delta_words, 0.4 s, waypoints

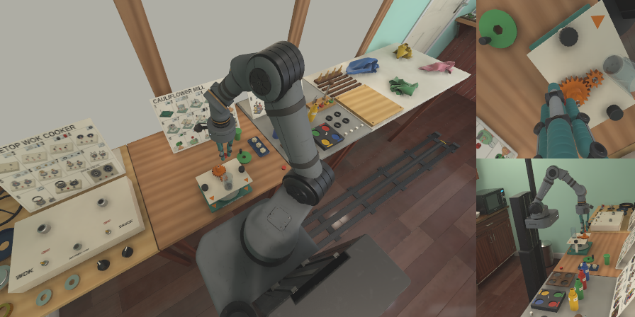R -59 653 473, 0 100 1, 62 1 -78, 21. Base. Head -31 55. Camera 838, 0 82 57, 100 0 0

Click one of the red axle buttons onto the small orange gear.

R left 5 up 1 near 71 tipnear 1 cw 8 close 11 B500500500 E500500
